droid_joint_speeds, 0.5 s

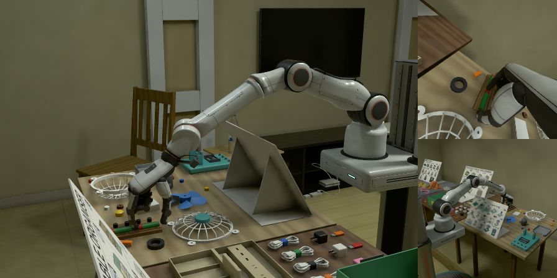R joints -5 61 57 -9 27 -4, 902 86 37, 1 0 -100, 100 6 1, 44, tips 22 21 177, 21 111 178, 9 62 105, -14 57 94, -31 56 85. Torso joints 583. Base. Camera 1102 1332 631, -29 -92 -26, -95 31 -1

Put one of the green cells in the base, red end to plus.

[0.00, 0.00, 0.00, 0.00, 0.00, 0.00, 0.74, 0.000, 0.012, 0.000, 0.000, -0.010, 0.000, 0.000, 0.000, 0.000, 0.000, 0.000, 0.000, 0.000, 0.000, 0.000, 0.000, 0.000, 0.000, 0.000]
